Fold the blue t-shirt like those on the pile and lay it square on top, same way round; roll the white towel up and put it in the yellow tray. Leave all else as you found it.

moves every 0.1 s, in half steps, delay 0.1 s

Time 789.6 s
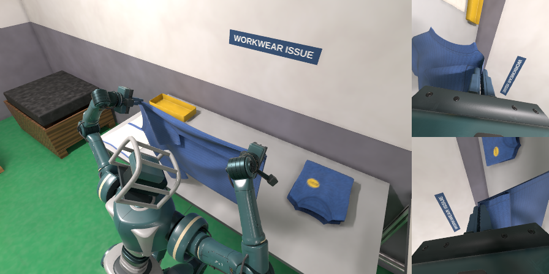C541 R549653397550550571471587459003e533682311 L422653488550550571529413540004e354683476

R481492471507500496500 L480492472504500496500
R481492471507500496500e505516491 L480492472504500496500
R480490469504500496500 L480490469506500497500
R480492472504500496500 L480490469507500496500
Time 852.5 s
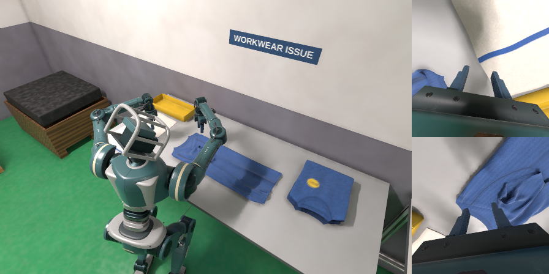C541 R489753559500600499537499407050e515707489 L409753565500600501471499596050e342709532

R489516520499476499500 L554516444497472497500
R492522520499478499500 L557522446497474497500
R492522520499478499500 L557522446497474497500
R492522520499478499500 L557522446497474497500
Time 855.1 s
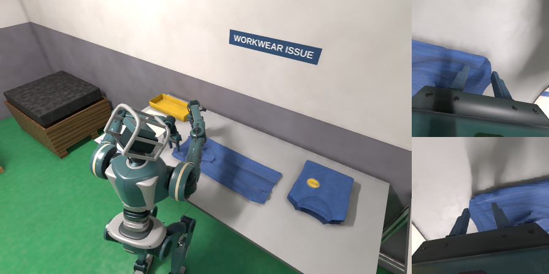C541 R481770574507600498581493442050e491718501 L448771526506600496419507558050e370711537

R494532503504500496500 L494534497
R497532503504500496500 L494532497
R497524503 L497524497
R500514500 L500516500
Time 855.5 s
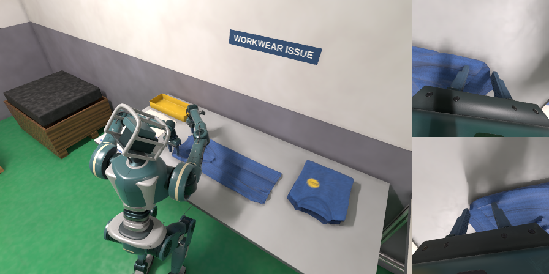C541 R481776574510600501581493442050e493720500 L447777525506600496419507558050e369714537

R500510500 L500512500
R500510500 L500510500
R500510500 L500510500
R500510500 L500512500
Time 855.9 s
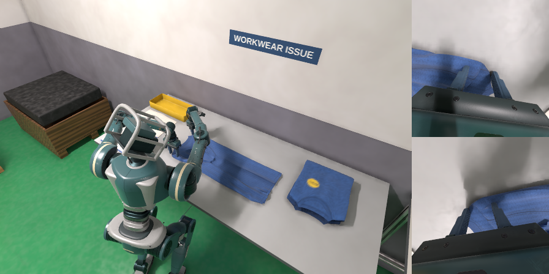C541 R481779574510599501581493442050e493722500 L447780525506600496419507558050e369715537

hold
hold
R500506500500500500494 L500504500499500501493
R501506499501500501490 L501504499499500501490
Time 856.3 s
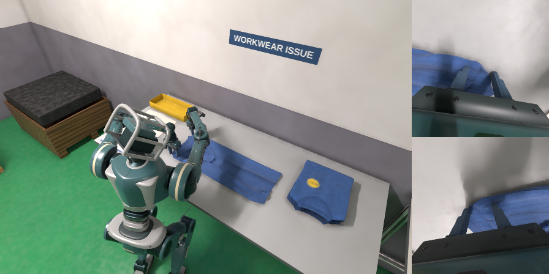C541 R481780574510599502581493442049e493722500 L447781525506600496419507558050e370716537

R503506497 L503504500501500501500
R503504497499500501492 L503504500501500501490
R504504498499500501500 L501504499
R501506499501500501495 L501506499500500503495
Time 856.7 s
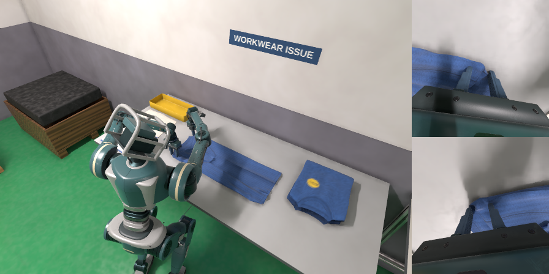C541 R481780574509600502581493442032e495722500 L448781525506600496419507558032e370716537

R501504499
R501506499500500503494 L500506500501500501494
R503506500 L501506499501500501500
R503506500500500500494 L501506499500500503494
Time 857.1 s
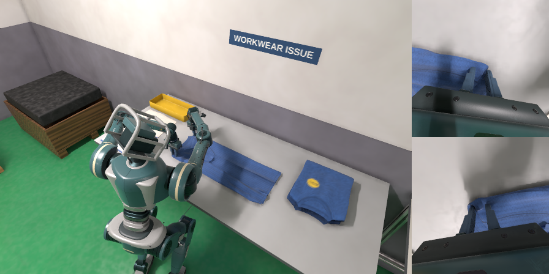C541 R482780574508600503581495442022e497722499 L448781524505600497419506558022e371716537

R504506498500500500500 L501506499500500503500
R504506498500500503493 L500506500501500501494
L500506500501500501500
R501506499501500501497 L500508500500500503495
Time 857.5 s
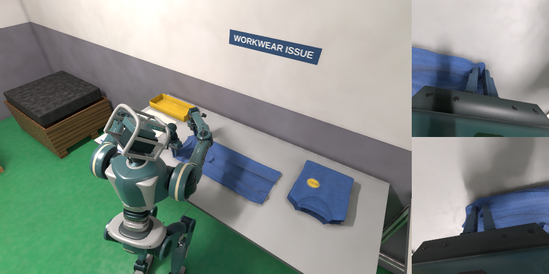C541 R482780573508600503581495442010e498721499 L449781524505600497418506558012e372715537

L501508499
R503506497 L501508499500500503500
L501508499
R504506498 L501508499501500501500
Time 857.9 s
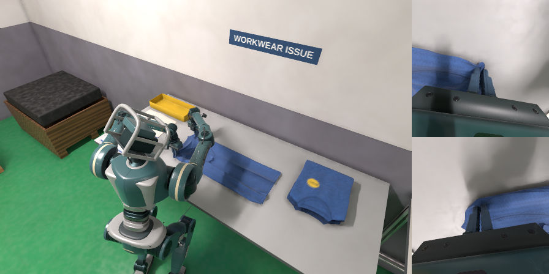C541 R483780573508600504582496442006e500721499 L449781524504600497418505558006e373715537

hold
hold
hold
R504496498500500503500 L501498499500500503500
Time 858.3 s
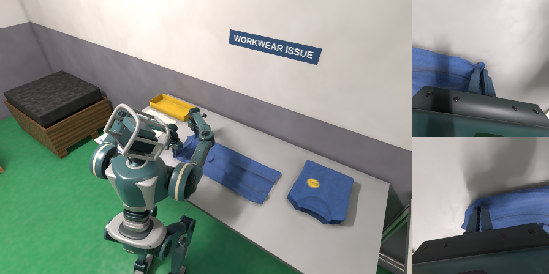C541 R483780573507600504582496442006e500721498 L449781524503600498418504558006e374715537

R504486498 L503488497
R504480498500500503500 L503482497500500503500
R501478499502500504495 L501478499503500503500
R501478499502500504500 L503476500503500503490
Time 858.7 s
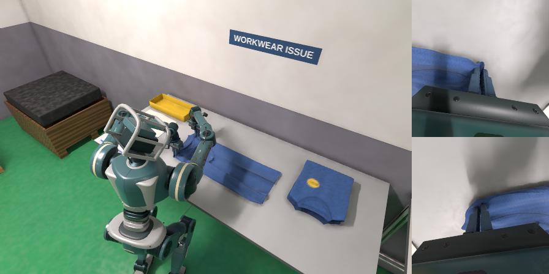C541 R484777572505600504582498442005e501720498 L450778523501600499418502558006e375714537

R501476499500500503500 L503476497
R504472498500500503500 L504472496500500503500
R507468496500500503500 L507468496503500503500
R508466494500500506500 L507466496503502503500
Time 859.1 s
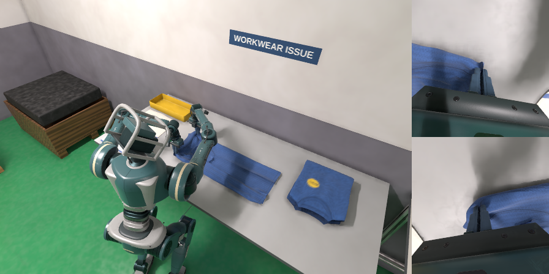C541 R484771572503600504582500442003e503717497 L450772523500600500418500558004e376710536

R507466496 L506466494
R506466497500500503500 L507466496500500503500
R506468497500500503500 L507468496
R506482497 L506480497501500501500
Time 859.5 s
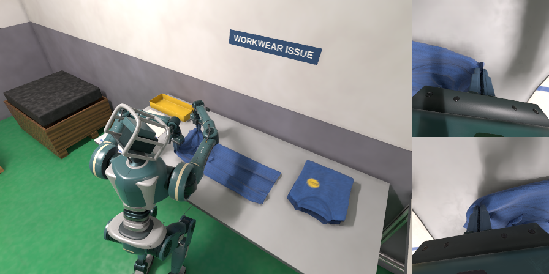C541 R486763571500600504582503442003e505714496 L452765522498600501418497558004e379706535

hold
hold
R499500501
hold
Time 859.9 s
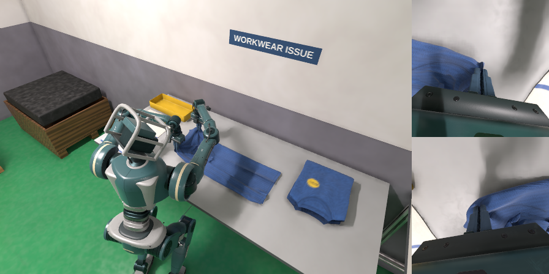C541 R486762571499600504582503442003e506713495 L452763521497600502419497558004e380705534

hold
hold
R508484494 L506484494
R517468488500500503500 L514466488501500501500
R521460487 L519458485
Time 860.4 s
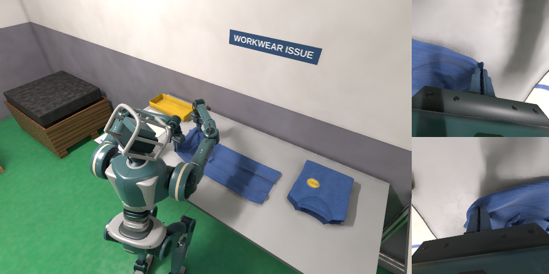C541 R487761570499600504582503442003e507712495 L453762521497600502419497558004e380704534

R521460487500500503500 L519460485
R520460488499500501500 L518460487
R520462488497500503500 L518460484
R520462488 L518460484501500501500
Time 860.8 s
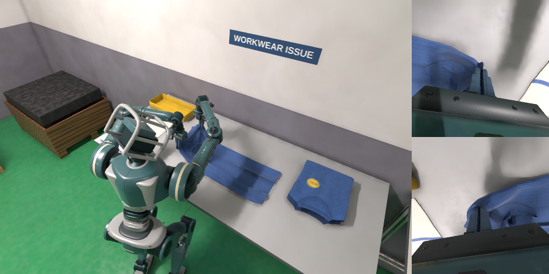C541 R491752567497600504581505442003e510708492 L457753518497600502419496558004e385700532

R521462487 L518462484
R524464484500500503500 L521464484
R528468482 L525466482
R528470482 L528468480501500501500
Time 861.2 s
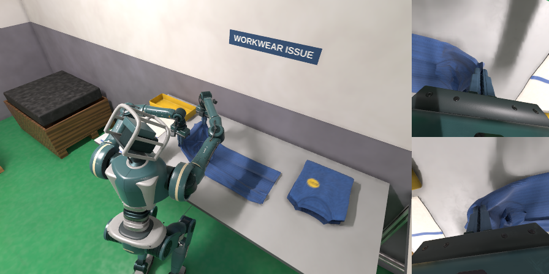C541 R497743564495600503581506442003e514704489 L462743514496600503419495558004e391694528

R529468481 L528470480
R528468480 L526470478
R529470481501500501500 L526470478
R528468482 L528468480500500503500
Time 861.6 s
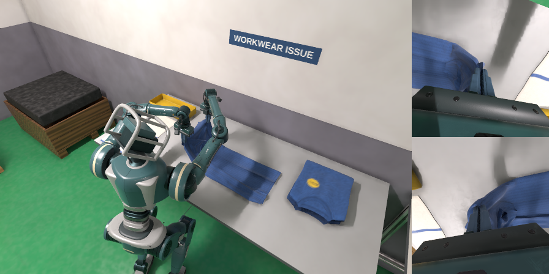C541 R502737560495600503581506442003e518702486 L467738510495600504419494558004e396691524

R527470484e512480481 L525470480
R517482488 L515482487
hold
hold
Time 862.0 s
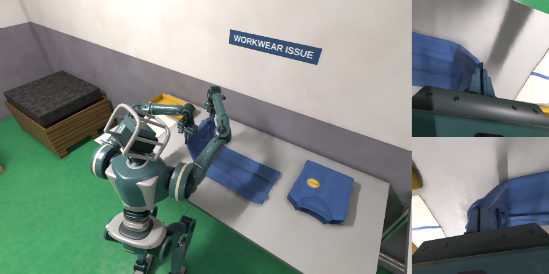C541 R507731556494600504581507442003e521698483 L472732506494600504419493558004e402689520

hold
hold
hold
hold
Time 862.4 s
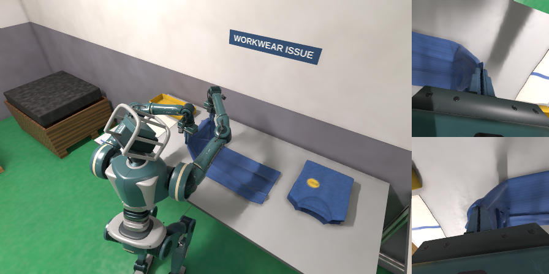C541 R507731557494600504581507442003e521698483 L472732506494600504419493558004e402689520

hold
hold
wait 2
B500499500
B499497500
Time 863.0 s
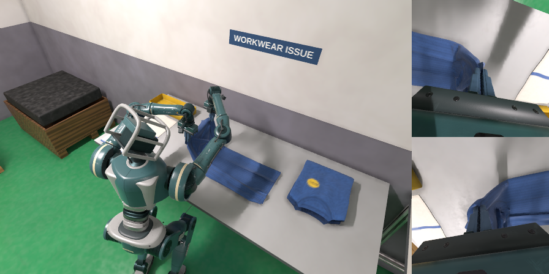C541 R507731557494600504581507442003e521698483 L472732506494600504419493558004e402689520

B498494500
B497491500
B496487500
B495483500
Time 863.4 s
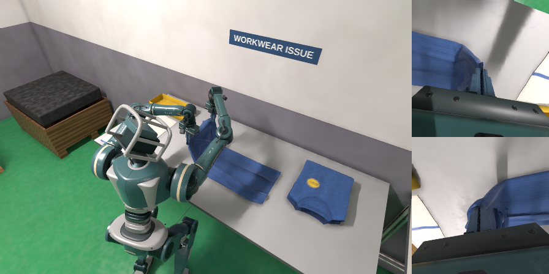C541 R510731555495600504581507442003e523698481 L475732504494600504419493558004e404689518

R503500500 B494480500
B493478500
B492475500
B491472500
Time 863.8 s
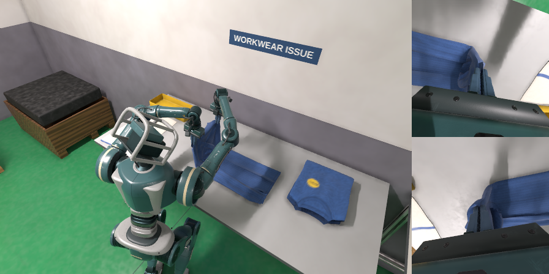C541 R518731549494600504581507442003e530698476 L482732499494600504419493558004e411689513

B491470499
R500500500 B490468499
B489466500
B489464500
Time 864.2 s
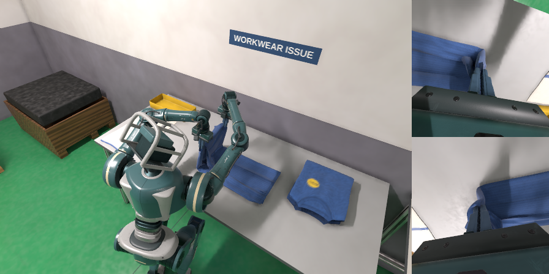C541 R530731541494600504581507442003e541698468 L494732491494600504419493558004e423689505

B489463500
B488462500
B488462500
B488462500
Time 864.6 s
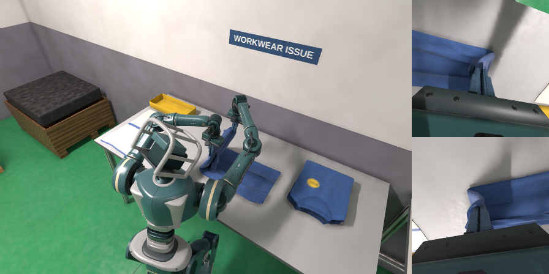C541 R545731530494600504581507442003e558698456 L510732479494600504419493558004e440689493

B488462500
B488462500
B488462500
B489463500
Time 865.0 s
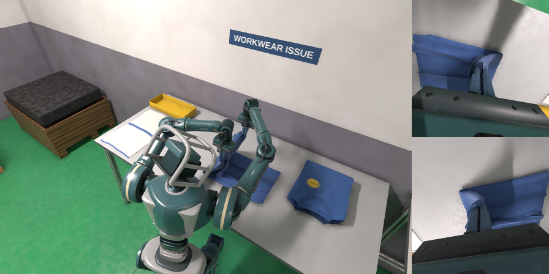C541 R558731521494600504581507442003e569698448 L522732470494600504419493558004e451689485

B489465499
B490467499
B490469500
B491471500
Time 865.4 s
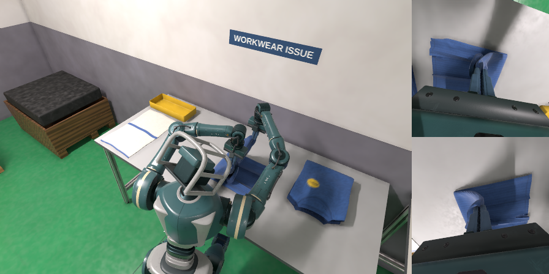C541 R571731511494600504581507442003e582698439 L536732461494600504419493558004e464689476

B492473500
B492475500
B493478500
B494482500
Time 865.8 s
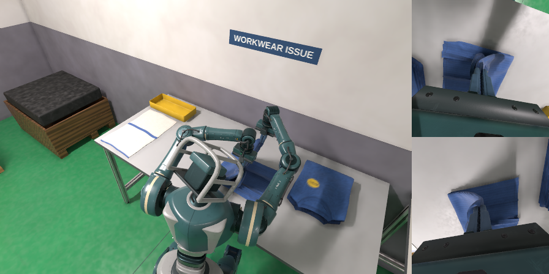C541 R581731504494600504581507442003e593698431 L545732454494600504419493558004e475689468

B496485500
B496488500
B497491500
B498495500
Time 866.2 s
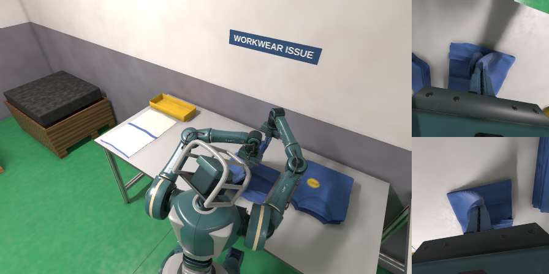C541 R586731500494600504581507442003e599698427 L551732450494600504419493558004e481689464

hold
hold
hold
hold
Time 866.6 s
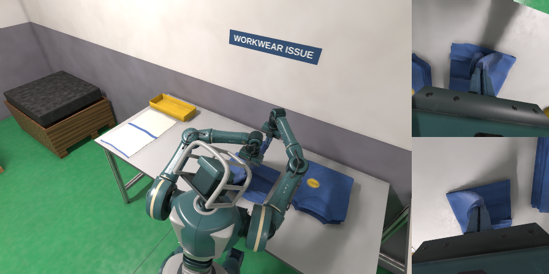C541 R587731500494600504581507442003e600698426 L551732450494600504419493558004e482689463

hold
R499500501 L499500501
R494500503 L494500503 B499498500
R492500506 L492500506 B499495500
R490500507 L490500507 B498493500
R487500510 L486500509 B498492500
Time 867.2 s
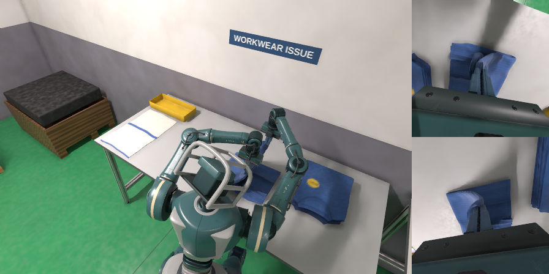C541 R587731500494600504581507442003e600698426 L551732450494600504419493558004e481689463

R483500512 L482500510 B497490501
R479500513 L480500512 B497488501
R481500515 L479500513 B496487500
R479500516 L476500516 B496486500
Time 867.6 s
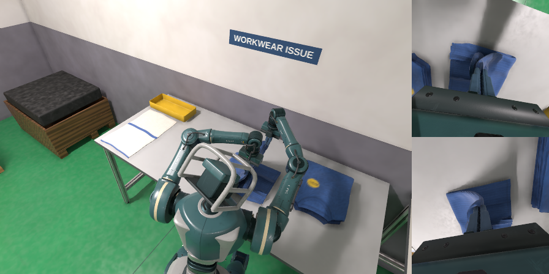C541 R587731500494600504581507442003e600698427 L551732450494600504419493558004e481689463

R476500516 L475498518 B496486501
R475500518 L475500518 B496485501
R475500518 L475500518 B496485500
R475498518 L475500515 B496485500
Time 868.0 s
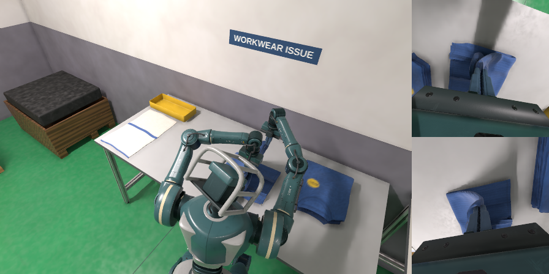C541 R587731500494600503581507442003e599698427 L551732450494600504419493558004e481689462

R478498517 L475500515 B496486501
R478500517 L476500516 B496486501
R479500516 L478500515 B496487500
R482500513 L480500512 B496489500
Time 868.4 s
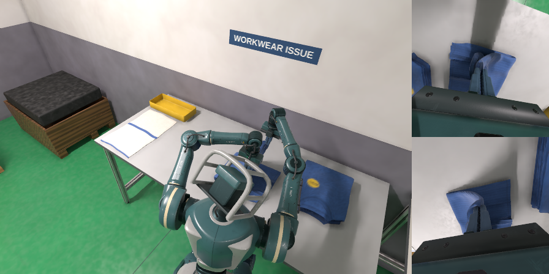C541 R587731500494600503582507442003e596699427 L551732450494600504419493558004e481690460

R483500512 L482500510 B497490500
R485500510 L485500510 B498492501
R490500507501502499500 L490500507 B498493501
R494500506 L493500504 B499495500
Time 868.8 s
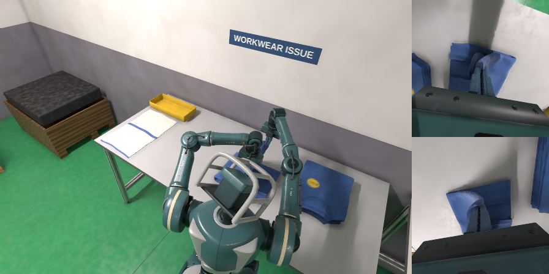C541 R587731500494600503582507442003e594699426 L551732450494600504419493558004e481690459

R497498503 L496498502
hold
hold
hold
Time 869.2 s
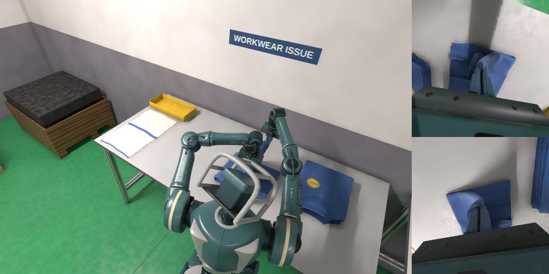C541 R587731500495600504581506442003e593699426 L551732450494600504419493558004e481690459

hold
hold
R510516493503500503500 L511516491503500503500e513490493
R521532484504500507500 L522532485504500507500e528484485
R526540478504500510500 L528536482506500508500e536490485
